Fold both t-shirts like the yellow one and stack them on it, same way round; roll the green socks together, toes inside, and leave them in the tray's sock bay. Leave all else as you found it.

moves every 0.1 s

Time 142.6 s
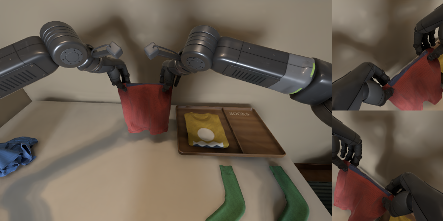C541 R503566359480598510480486597003t518543621i521563626m504561625r488556622l473557610e602538302 L468566360520597510480514403003t517458622i520440626m504441625r488446622l472445609e402543287 E500536

B528474500
B525476500
B515485500
hold
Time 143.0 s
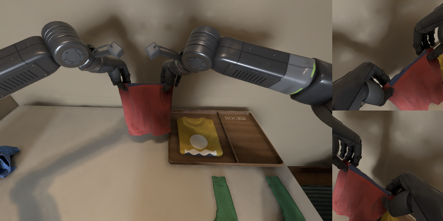C541 R503567358479597509480487597003t518543621i521563626m504561625r488556622l473557610e598537299 L467567359518598509480513403003t517458622i520440626m504441625r488446622l472445609e398542283 E500536

hold
hold
hold
hold
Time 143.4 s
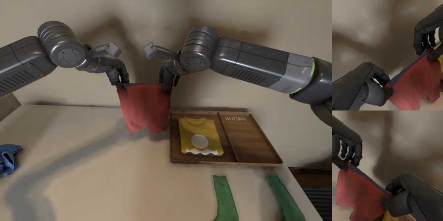C541 R503565358480598510480486597003t518543621i521563626m504561625r488556622l473557610e601537302 L467566359520597510480514403003t517458622i520440626m504441625r488446622l472445609e401543286 E500536

hold
hold
hold
hold
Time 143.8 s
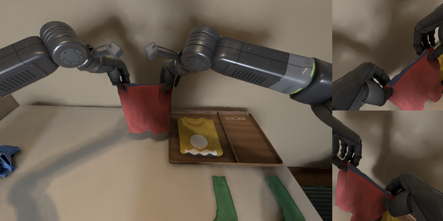C541 R503566358480597509480487597003t518543621i521563626m504561625r488556622l473557610e600537301 L467566359519598510480514403003t517458622i520440626m504441625r488446622l472445609e400543285 E500536

hold
R503501498 L502500499500500500500
hold
hold
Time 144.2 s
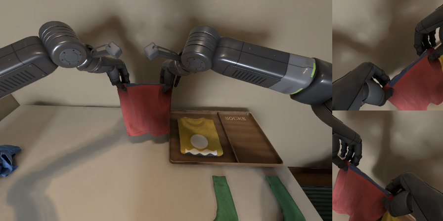C541 R503566358480597509480486597003t518543621i521563626m504561625r488556622l473557610e600537301 L467566359519598510480514403003t517458622i520440626m504441625r488446622l472445609e400543285 E500536

L502500499
hold
hold
hold
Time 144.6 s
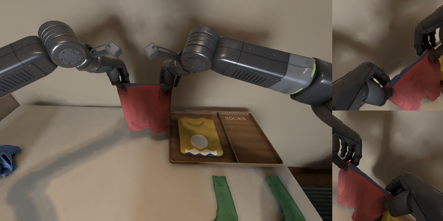C541 R503566358480598510480486597003t518543621i521563626m504561625r488556622l473557610e601537301 L467566359519598510480514403003t517458622i520440626m504441625r488446622l472445609e400543285 E500536

R509501503501500500500 L510501503500500500500
R517501507 L517501506501500500500
R523501509 L522501508
R524501510501500501500 L523501509
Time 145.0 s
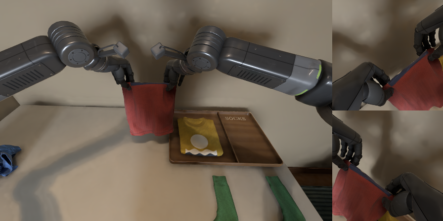C541 R508566360480597510480486597003t518543621i521563626m504561625r488556622l473557610e604539300 L472566361520597511480515403003t517458622i520440626m504441625r488446622l472445609e404542288 E500536

R524501510 L524501510501500500500
R525501511501501500500 L525501511
R526501512501501500500 L525501511501499499500
R526501513502501501500 L526501512501499499500
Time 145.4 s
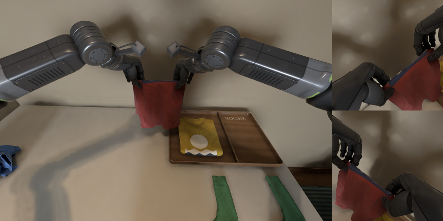C541 R517566365480597512481484597003t518543621i521563626m504561625r488556622l473557610e609541297 L481566365520597513480516403003t517458622i520440626m504441625r488446622l472445609e411542294 E500536

R527501513502500501500e487494506 L526501513502500499500
R528501513502500501500l500499500 L528501513502500500500
R529501514502500500500 L528501513502500500500e498502499
R528501514502501500500 L528501514502500499500
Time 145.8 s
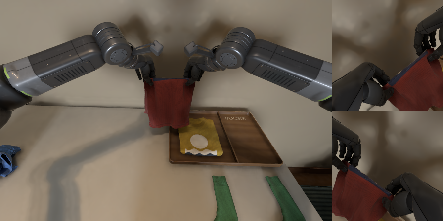C541 R527566370479597515481481596003t518543621i521563626m504561625r488556622l473557610e614542294 L491566371520597515481519404003t517458622i520440626m504441625r488446622l472445609e420541299 E500536

R528501515503501501500 L527500515503499499500
R528501515503501501500 L527501515503499499500
R527501515503500501500 L527501515503500499500
R527501516503500501500 L526501516503500499500
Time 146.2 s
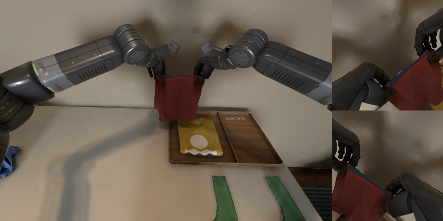C541 R537566377479596519482477596003t518543621i521563626m504561625r488556622l473556610e618545291 L502566377522596519482523404003t517458622i520440626m504441625r488446622l472445609e429541303 E500536

R527502516503500501500 L526501516503499499500
R527502517503501501500 L527501517503499499500
R528502518503501501500 L527502518504499499500
R528503519504501501500e485496512 L527502519504499499500
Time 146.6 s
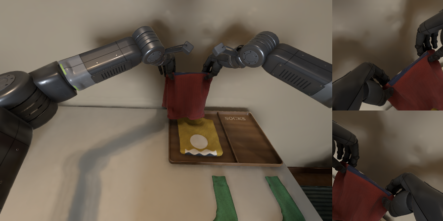C541 R547566384478595523484473595003t518543621i521563626m504561625r488556622l473556610e620547290 L512566384522595523483527405003t517458622i520440626m504441625r488446622l472445609e440542306 E500536

R527504519504501501500e486495511 L527503519504499499500e501503500
R526504518504501501500 L526504519504499499500e502503501
R524503516504500501500 L523502518505499499500
R521505515504500501500 L520505517504499499500
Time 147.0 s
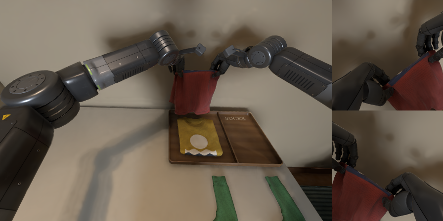C541 R557567391477593528485468593003t518544621i521563626m504561625r488556622l473556610e622549289 L521567391523593528484532407003t517458622i520440626m504441625r488446622l472445609e451543308 E500536

R517505513504501501500 L517504515504500499500
R513506512503501501500m501492497 L513505513504500499500
R509505509503500501500 L509505510504499499500
R507506507502500501500 L507506507
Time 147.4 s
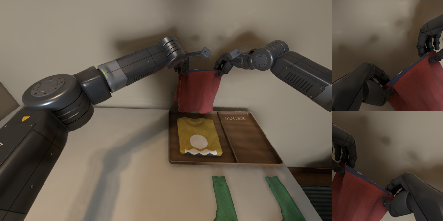C541 R562569396476591533486463592003t518544621i521563626m504561626r488556622l473556610e621551289 L526569397524591533485537408002t517458622i520440626m504441626r488446622l472445609e458545308 E500536

R505507505502500501500 L505506506502499500500
R505508504502500500500 L505507506502500500500
R504509504502500500500 L504509505502500500500
R504510504 L503510504502500499500
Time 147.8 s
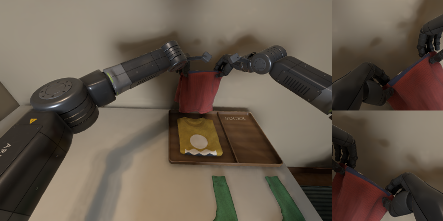C541 R563571398476590536486460591003t518544621i521563626m504561626r488556622l473556610e621553289 L527571399524590535485539409002t517458622i520440626m504441626r488446622l472445609e460547308 E500536

R503511503501500501500 L503510504502499499500
R503510502502500501500 L502510504
R503510501 L502509502501500500500
R503509501 L502508501501500500500
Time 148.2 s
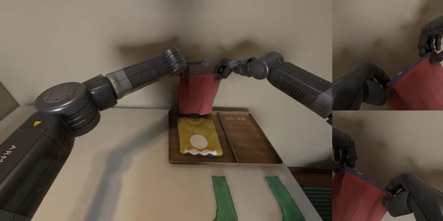C541 R564575399475589538487458590003t518544621i521563626m504561626r488556622l473556610e622555289 L528575400525589537486541410002t517458622i520440626m504441626r488446622l472445609e460550309 E500536

L502506501
R501503500
hold
R502501500
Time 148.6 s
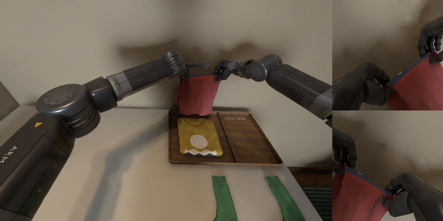C541 R563576399475589538487458590003t518544621i521563626m504561626r488556622l473556610e622556289 L528576400525589538486542410002t517458622i520440626m504441626r488446622l472445609e460551309 E500536

hold
hold
hold
hold
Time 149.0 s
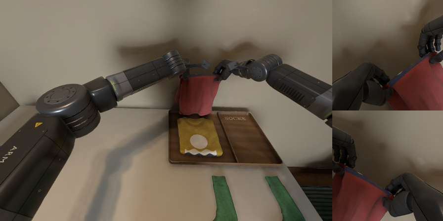C541 R564576399475589538487458590003t518544621i521563626m504561626r488556622l473556610e622556289 L528576400525589538486542410002t517458622i520440626m504441626r488446622l472445609e460551309 E500536

hold
hold
hold
hold
R502506499501500500500 L501505500
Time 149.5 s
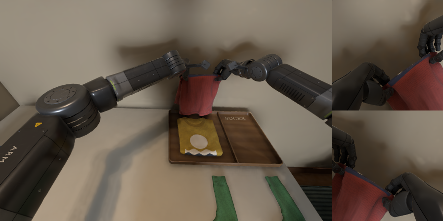C541 R564576399475589538487458590003t518544621i521563626m504561626r488556622l473556610e622556289 L528576400525589538486542410002t517458622i520440626m504441626r488446622l472445609e460551309 E500536

R502511497 L501510498501500500500
R502514496501500501500 L501513497
R502513495 L502512495501499500500
R502512493501500501500 L502511493502499500500
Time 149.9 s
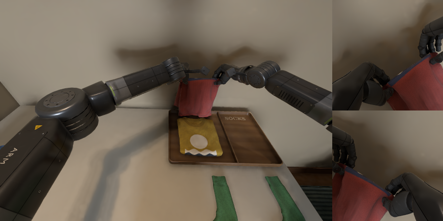C541 R564581398475588539488457589003t518544621i521563626m504561626r488556622l473556610e623558287 L528581398525589539487543411002t517458622i520440626m504441626r488446622l472445609e458553309 E500536

R502510490 L502510491
R502509487501500500500e496498504 L501508488502500500500e462504498
R502507485502500500500e498498502 L501507485502500499500
R502506483502500501500 L501507483
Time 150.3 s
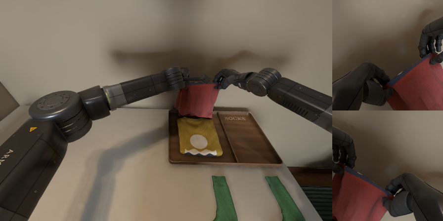C541 R564584392475587542488454588003t518544621i521563626m504561626r488556622l473556610e627559284 L528583392526587542488546412002t517458622i520440626m504441626r488446622l472445609e453555309 E500536

R502508482502500501500 L501508483501500500500
R502509482 L502509483502500500500
R502510482501500500500 L502510483502499500500
R502509482502500501500 L501510483
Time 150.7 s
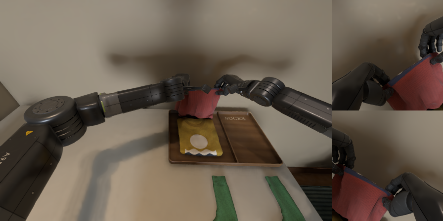C541 R564587385475586544489452587003t518544621i521563626m504561626r488556622l473556610e631561278 L528586385526586544488548413002t517458622i520440626m504441626r488446622l472445609e449558308 E500536

R501510482 L501510483501500500500
R502511482501500501500 L501510483501500500500e465507494
R502511483 L502511483501500500500e466506494
R502512483 L502512484e467507494
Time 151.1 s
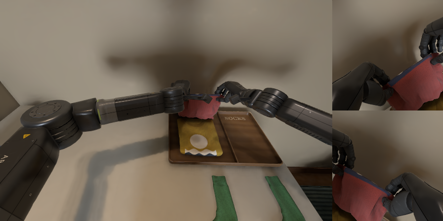C541 R564590378474585546490451586003t518544621i521563626m504561626r488556622l473556610e635564273 L528590378526585545488549414002t517458622i520440626m504441626r488446622l472445609e446561308 E500536

R502512484500500500500 L502512484e468509493
R501513485 L501512485e468508493
R501513486 L501511486e469507493
R501514486 L501513487500500500500e469508493
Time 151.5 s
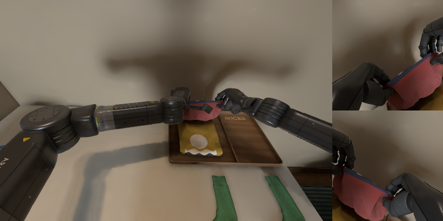C541 R564595372475585546490451586003t518544621i521563626m504561626r488556622l473556610e637566269 L528594372526585545488549414002t517458622i520440626m504441626r488446622l472445609e444564307 E500536

R502512487 L501512488
R502512488 L501512488
R501512489 L502511489
R501512489 L502511489
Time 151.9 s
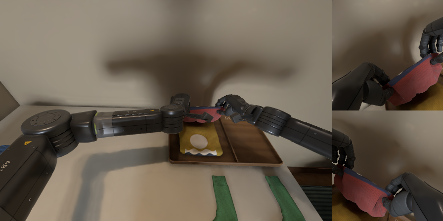C541 R563599367475585546489451586003t518544621i521563626m504561626r488556622l473556610e639568266 L528599368526585545488550414002t517458622i520440626m504441626r488446622l472445609e442567307 E500536

R502511490 L501511491
R502511491 L501511492
R501510493 L501510493
R501507496
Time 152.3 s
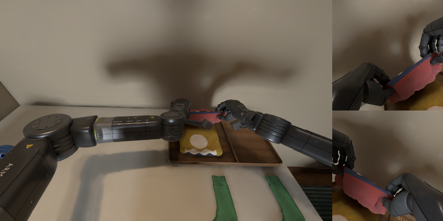C541 R563602364475585545489451586003t518544621i521563626m504561626r488556622l473556610e640570263 L528602364526585545488549414002t517458622i520440626m504441626r488446622l472445609e442570306 E500536

hold
R502502500
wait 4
R501503501 L501502501
hold
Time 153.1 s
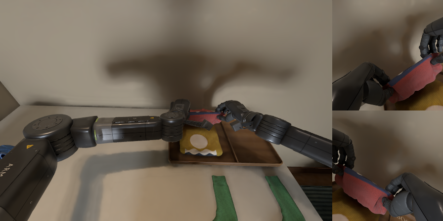C541 R563603364475585545489451586003t518544621i521563626m504561626r488556622l473556610e640570263 L528602364526585545488549414002t517458622i520440626m504441626r488446622l472445609e441570306 E500536

hold
L501501501
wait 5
R501505497 L501504497
R501508493 L501507494
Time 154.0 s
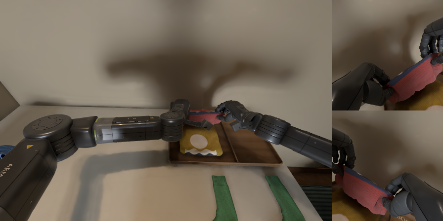C541 R563603364475585545489451586003t518544621i521563626m504561626r488556622l473556610e640570263 L528603364526585545488549414002t517458622i520440626m504441626r488446622l472445609e441571306 E500536

R502510491 L501510491e473503493
R502510491 L501510491
R502512490 L502511490
R502513489 L502512489
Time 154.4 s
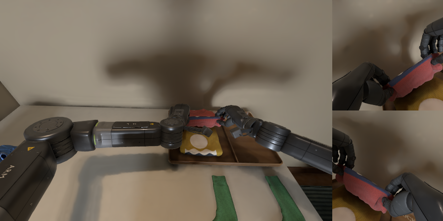C541 R563607360475585545489451586003t518544621i521563626m504561626r488556622l473556610e641572261 L528606360526585545488549414002t517458622i520440626m504441626r488446622l472445609e441573306 E500536

R501514488 L501513488
R501514488 L501514488
R502514487e494506510 L501514488
R502514487 L502514487
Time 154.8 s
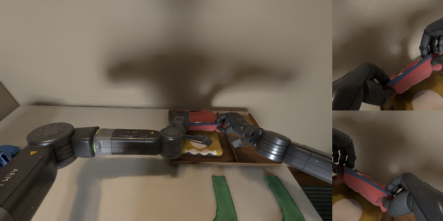C541 R563611355475586545489451587003t518544621i521563626m504561626r488556622l473556610e642573257 L528611355526585545488549414002t517458622i520440626m504441626r488446622l472445609e440577304 E500536

R502515487 L501515486e474506491
R501516486 L501515486e474505491
R501516486 L501514486499500500500
R502516487499500500500 L501515487
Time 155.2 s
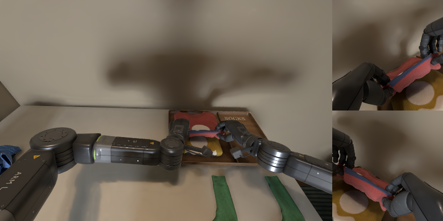C541 R563617349475586545489451587003t518544621i521563626m504561626r488556622l473556610e643574255 L527617350526585545488549414002t517458622i520440626m504441626r488446622l472445609e440580303 E500536

R502515487 L502514488498500501500
R502514488498500500500 L502514488
R502514488 L502513488498500500500
R502514489498500500500 L501513489498500500500
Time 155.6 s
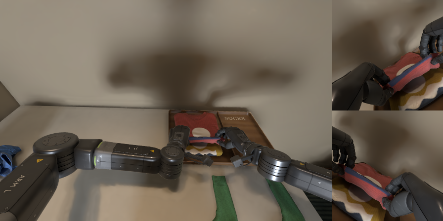C541 R563622344475587543489453588003t518544621i521563626m504561626r488556622l473556610e643575252 L528622345526587543488547413002t517458622i520440626m504441626r488446622l472445609e440584302 E500536

R501513490 L501513490498500501500
R501512492498500500500 L501512492498501501500
R502512493 L501511492e474499494
R502510494499500500500t500515493 L501510494498500500500
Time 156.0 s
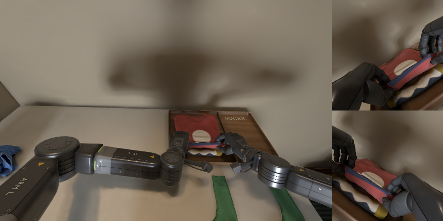C541 R563626341475588540488456589003t518544621i521563626m504561626r488556622l473556610e643576251 L527626341525588541487545411003t517458622i520440626m504441626r488446622l472445609e440586301 E500536

R502507496 L501507496
hold
R502504500500500501500 Lt501480491
hold
hold
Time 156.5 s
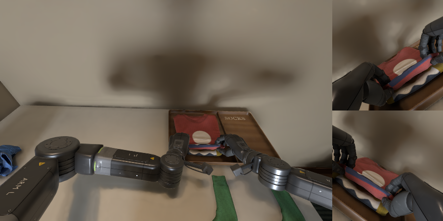C541 R563627340475588540487456589003t518543621i521563626m504561626r488556622l473556610e643576250 L528627340525588540487544411003t517458623i520440626m504440626r488446622l472445609e440586301 E500536

R502501499499500500500t500513494i499485495r500499500 L501500500499500501500t501483493i500515495
R502499499498500500500t498503499i499491497m500496498r500502500l500504500 L501498499498501501500t500493497i500509497m500504498r500498500l500496500
R502497499497500500500t497491502i499499499m500502499r500507500l500506500 L502497499497501501500t498507501i501499499m500497499r500492500l500492500
R502497499498500500500t497488503i500500499l500506500 L502497498497500501500t498508502m500499500r500494500l501494500
